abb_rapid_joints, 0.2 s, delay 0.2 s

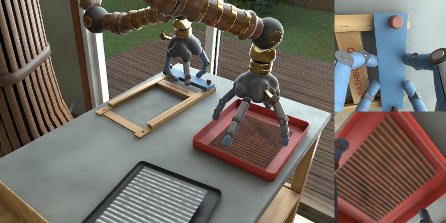R joints 33 76 -108 54 85 -71 -125, 822 -348 62, -4 -9 -100, -88 48 -1, 195, tips 0 -109 179, 147 0 156, 0 110 179, -147 0 156. L joints -45 18 19 94 -17 -109 -60, 609 0 46, 9 15 -98, -17 98 13, 64, tips 0 44 178, 42 -2 177, 3 -39 177, -45 5 177. Torso joints 469. Base. Camera 689 -1189 638, -11 84 -54, 99 13 0
T_ROB_R: MoveAbsJ [32.6,76.2,-108.4,54.3,85.1,-71.0,-125.4], vmax, fine, tool0;
T_ROB_R: g_MoveTo 195.4;
T_ROB_R: Set_thumb [0.0,-109.5,179.0];
T_ROB_R: Set_index [147.5,0.0,156.0];
T_ROB_R: Set_middle [-0.1,110.3,179.0];
T_ROB_R: Set_ring [-147.1,-0.3,156.5];
T_ROB_L: MoveAbsJ [-44.7,18.2,19.1,94.2,-17.0,-109.3,-60.0], vmax, fine, tool0;
T_ROB_L: g_MoveTo 64.1;
T_ROB_L: Set_thumb [0.0,44.3,177.9];
T_ROB_L: Set_index [41.7,-2.2,177.3];
T_ROB_L: Set_middle [2.7,-39.4,176.5];
T_ROB_L: Set_ring [-44.9,5.4,177.3];
Set_torso [469.4];
Set_base [0.0,0.0,0.0];

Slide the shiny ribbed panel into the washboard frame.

T_ROB_R: MoveAbsJ [45.7,77.3,-110.4,67.3,82.5,-69.7,-127.0], vmax, fine, tool0;
T_ROB_R: Set_thumb [0.0,-109.2,179.0];
T_ROB_R: Set_index [146.3,0.0,157.4];
T_ROB_R: Set_middle [0.3,110.5,179.0];
T_ROB_R: Set_ring [-146.7,-0.3,156.8];
T_ROB_L: MoveAbsJ [-44.5,17.9,19.5,93.9,-16.1,-108.8,-60.1], vmax, fine, tool0;
T_ROB_L: g_MoveTo 49.1;
T_ROB_L: Set_thumb [0.0,35.8,175.7];
T_ROB_L: Set_index [32.7,7.2,174.3];
T_ROB_L: Set_middle [-5.1,-30.5,173.0];
T_ROB_L: Set_ring [-34.8,-0.8,174.4];
Set_torso [468.2];
